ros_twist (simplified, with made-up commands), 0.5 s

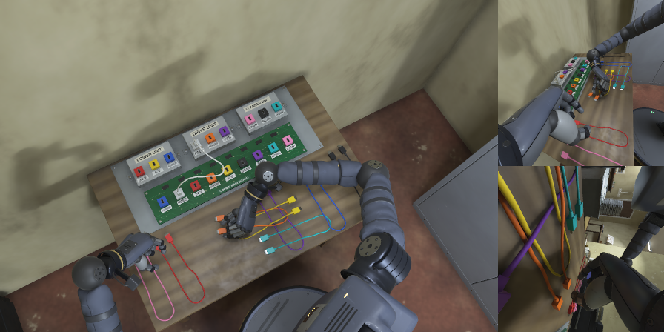R 463 -107 37, 52 63 -58, -77 63 0, 13, tips 15 27 124, 16 67 126, 7 44 74, -10 40 66, -21 39 60. L 519 94 231, -38 -10 -92, -26 97 0, 16, tips 16 -25 124, 15 -69 126, 6 -44 74, -10 -40 66, -21 -39 59. Base. Camera 230 141 1489, 19 -29 -94, -79 -61 3

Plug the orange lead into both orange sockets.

right_twist: {linear: {x: 0.000, y: -0.002, z: -0.047}, angular: {x: -0.02, y: 0.01, z: 0.00}}
right_gripper: {position: 0.013}
right_thumb: {thumb_x: 0.000, thumb_y: 0.000, thumb_z: 0.000}
right_index: {index_x: 0.000, index_y: 0.000, index_z: 0.000}
right_middle: {middle_x: 0.000, middle_y: 0.000, middle_z: 0.000}
right_ring: {ring_x: 0.000, ring_y: 0.000, ring_z: 0.000}
right_little: {little_x: 0.000, little_y: 0.000, little_z: 0.000}
left_twist: {linear: {x: 0.000, y: 0.000, z: 0.000}, angular: {x: 0.00, y: 0.00, z: 0.00}}
left_gripper: {position: 0.016}
left_thumb: {thumb_x: 0.000, thumb_y: 0.000, thumb_z: 0.000}
left_index: {index_x: 0.000, index_y: 0.000, index_z: 0.000}
left_middle: {middle_x: 0.000, middle_y: 0.000, middle_z: 0.000}
left_ring: {ring_x: 0.000, ring_y: 0.000, ring_z: 0.000}
left_little: {little_x: 0.000, little_y: 0.000, little_z: 0.000}
cmd_vel: {linear: {x: 0.000, y: 0.000}, angular: {z: 0.000}}
